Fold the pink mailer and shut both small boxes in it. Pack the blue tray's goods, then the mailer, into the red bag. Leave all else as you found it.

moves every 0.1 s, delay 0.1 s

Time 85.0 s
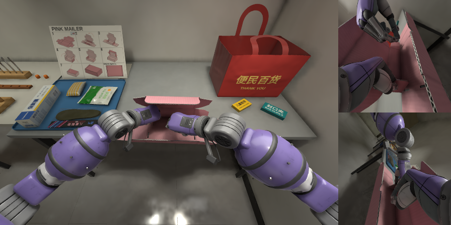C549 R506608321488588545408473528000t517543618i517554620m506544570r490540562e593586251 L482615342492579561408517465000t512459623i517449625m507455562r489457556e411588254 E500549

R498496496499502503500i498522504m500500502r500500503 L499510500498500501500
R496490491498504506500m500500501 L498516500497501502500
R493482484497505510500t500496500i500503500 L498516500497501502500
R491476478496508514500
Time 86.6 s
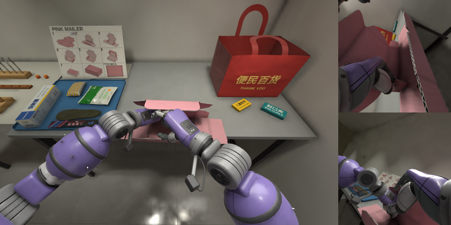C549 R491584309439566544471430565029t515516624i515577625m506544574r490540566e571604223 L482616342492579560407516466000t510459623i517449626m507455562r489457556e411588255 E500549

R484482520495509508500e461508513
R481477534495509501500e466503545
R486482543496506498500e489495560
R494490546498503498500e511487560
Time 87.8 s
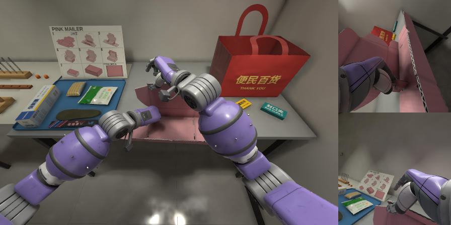C549 R484566350441569542486440578029t515516624i515577625m506544574r490540566e562592267 L482616342492579560407516466000t510459623i517449626m507455562r489457556e411588255 E500549

R500497535492500498500e496476527
R500499535492500499500e502471528
R500505533493500499500t500502500e502474523
R501511533493501498500e496479518
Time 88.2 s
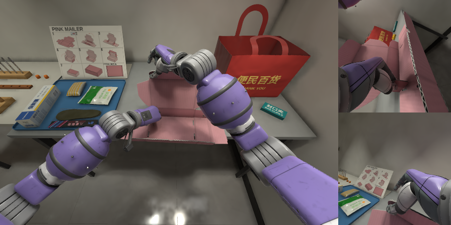C549 R484566364443575533484450585031t515515625i515577625m506544574r490540566e561581280 L482616342492579560407516466000t510459623i517449626m507455562r489457556e411588255 E500549

R500514533492501498500e496477518
R500514533493500499500e495475518
R502514533493500499500t500502500e490476516
R501513532493500498500
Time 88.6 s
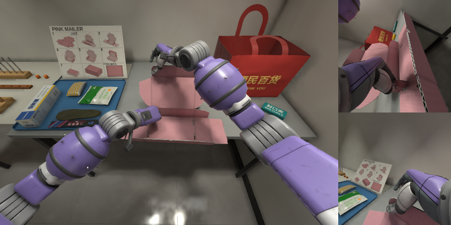C549 R484571378444579524483460590030t515515625i515577625m506544574r490540566e559571288 L482616342492579560407516466000t510459623i517449626m507455562r489457556e411589255 E500549

R500509521495501499500t500503499
R500503506499501500500t500504499
R500495483505500501500
R500489462511500502500t500504500
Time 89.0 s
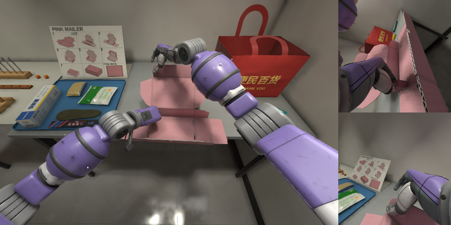C549 R484574383445581521483465592030t515515624i515577625m506544574r490540566e555564292 L482617342492579560407516466000t510459623i517449626m507455562r489457556e411588255 E500549

R501487451513500502500t500503500e521539472
R500486449513500502500
R500485450513500503500
R499483450512500503500t499500500
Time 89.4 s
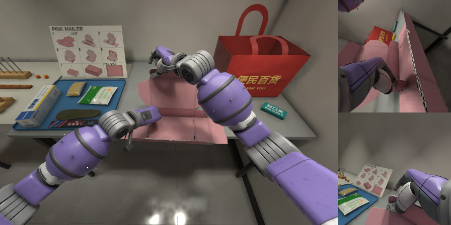C549 R484567363443574536485447583027t516518624i515577625m506544574r490540566e563578281 L482616342492579560407516466000t510459623i517449626m507455562r489457556e411588255 E500549

R500482451510500502500t500499500
R502481452508499502500t500498500
R509487454505499501500
R518496456502500501500e522510475
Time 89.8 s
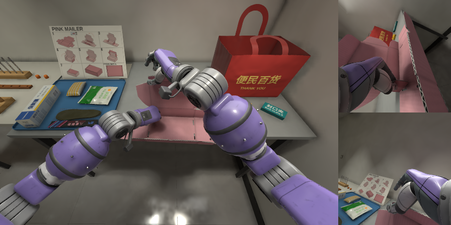C549 R485558342441566546486435575028t515517624i515577625m506544574r490540566e566588270 L482616342492579560407516466000t510458623i517449626m507455562r489457556e411588255 E500549

R531507467496500501500
R542515481491499502500
R547520490488498502500
R547520493486498502500
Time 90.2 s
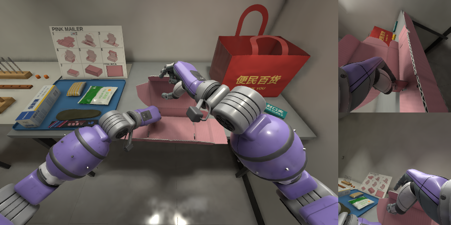C549 R499562329439567541488440579029t515517624i515577625m506544574r490540566e580591259 L482616342492579560407516466000t510459623i517449626m507455562r489457556e411588255 E500549

R546521494486498502500
R546524493487498502500
R541530493488499502500
R534536492490499501500
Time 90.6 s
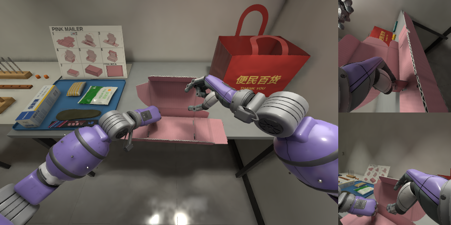C549 R519572325435572526487456589029t515517624i515577625m506544574r490540566e601582245 L482616342492579560407516466000t510459623i517449626m507455562r489457556e410588255 E500549

R531541492490499501500
R531542492490499501500
R531540491491499501500
R529539491491499501500
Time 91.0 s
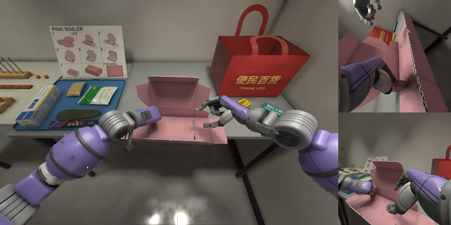C549 R533589320434573514486469594029t515517624i515577625m506544574r490540566e612572232 L482616342492579560407516466000t510459623i517449626m507455562r489457556e411588255 E500549

R519526495494499501500
R507511499497500500500
hold
hold
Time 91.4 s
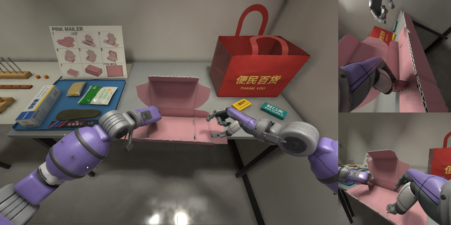C549 R539598317433573509486476596029t515517624i515577625m506544574r490540566e617564229 L482616342492579560407516466000t510459623i517449626m507455562r489457556e411588255 E500549

R500500502
hold
R506508499498499500500
R518524495495499501500
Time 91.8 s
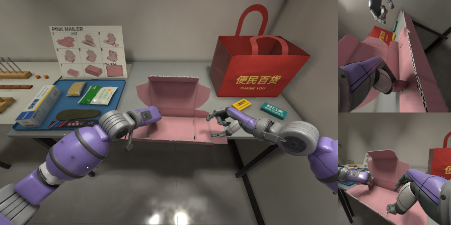C549 R539598317433574508486476596029t515517624i515577625m506544574r490540566e617564229 L482616342492579560407516466000t510458623i517449626m507455562r489457556e411588255 E500549

R522529494494500501500
R514517497
R503505500
R500501501499500500500
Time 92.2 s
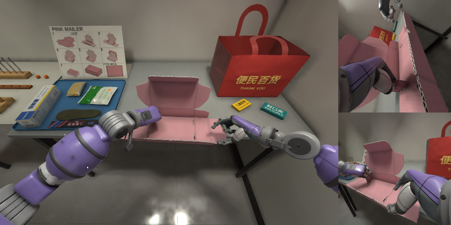C549 R546607315432573504486482597029t515517624i515577625m506544574r490540566e619560227 L482616342492579560407516466000t510459623i517449626m507455562r489457556e411588255 E500549

hold
hold
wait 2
R499501502
hold
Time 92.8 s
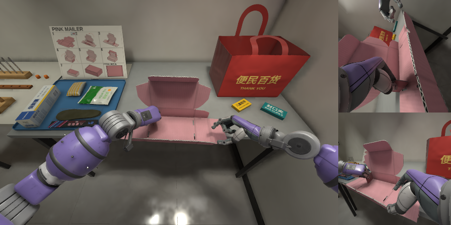C549 R546607315432573503486483597029t515517624i515577625m506544574r490540566e619560227 L482616342492579560407516466000t510459623i517449626m507455562r489457556e411588255 E500549

hold
hold
R491518500500502500500
R483534501500504500500
R486528511
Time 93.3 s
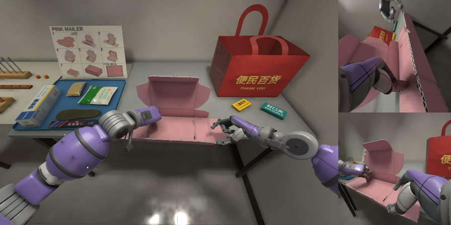C549 R544610315432573504487483598029t515517624i515577625m506544574r490540566e618563228 L482616342492579560407516466000t510459623i517449626m507455562r489457556e411588255 E500549

R494512521
R497502527
R495498529
R489496527
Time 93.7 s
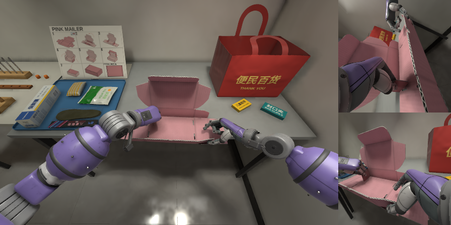C549 R540617322432573505489483598030t515515624i515577625m506544574r490540566e612573232 L482616342492579560407516466000t510459623i517449626m507455562r489457556e411588255 E500549

R483496523
R478496516
R474496510
R472497502t500503501
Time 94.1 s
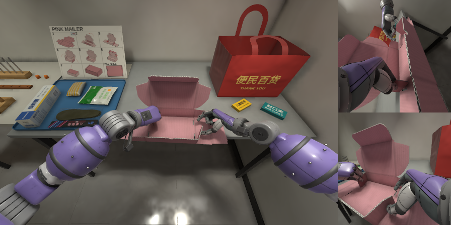C549 R534615331432573505489483598031t515515624i515577625m506544574r490540566e605579240 L482616342492579560407516466000t510459623i517449626m507455562r489457556e411588255 E500549

R474499496
R484500496
R497501500t501501500
R516502504
